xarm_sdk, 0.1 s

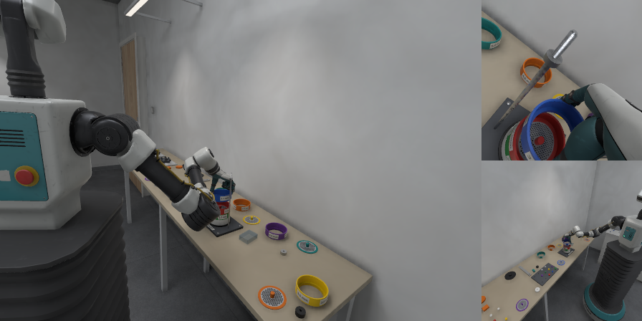R 411 -493 159, 0 -1 -100, 50 -87 1, 96, tips 15 -14 122, 23 102 125, 6 99 126, -10 43 56, -22 42 51. Base. Camera -627 -429 609, 96 -13 -26, -12 -99 7
arm.set_servo_cartesian([411.1, -492.6, 159.0, 179.7, 0.1, 29.9])
arm.set_gripper_position(850)
arm.move_thumb(15.0, -13.8, 122.4)
arm.move_index(23.2, 102.4, 125.4)
arm.move_middle(5.8, 98.5, 125.7)
arm.move_ring(-10.0, 42.9, 56.0)
arm.move_little(-21.8, 41.7, 51.3)
base.move(0.0, 0.0, 0.0)

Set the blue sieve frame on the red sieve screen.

arm.set_servo_cartesian([409.8, -490.5, 144.1, 179.9, 0.1, 29.9])
arm.set_gripper_position(748)
arm.move_thumb(15.9, 14.7, 127.4)
arm.move_index(21.9, 89.7, 128.3)
arm.move_middle(6.0, 85.0, 125.2)
arm.move_ring(-10.1, 43.1, 55.8)
arm.move_little(-21.3, 41.3, 51.6)
base.move(0.1, -0.1, 0.0)
